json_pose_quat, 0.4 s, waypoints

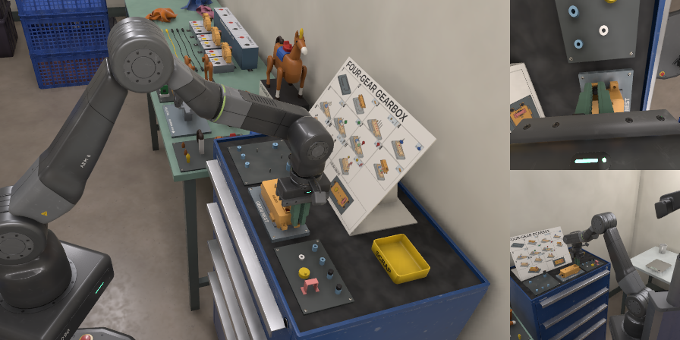R 580 290 46, 1 0 -100, -82 -57 -1, 9. Base. Camera 658 -455 771, -20 76 -62, 95 29 6
{"arm": {"position": [0.580, 0.290, 0.046], "rotation": [0.003, -0.887, 0.462, -0.001], "gripper": 0.009}, "base": [0.000, 0.000, 0.000]}

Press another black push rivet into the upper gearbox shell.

{"arm": {"position": [0.579, 0.289, 0.031], "rotation": [0.001, -0.887, 0.463, -0.001], "gripper": 0.000}}
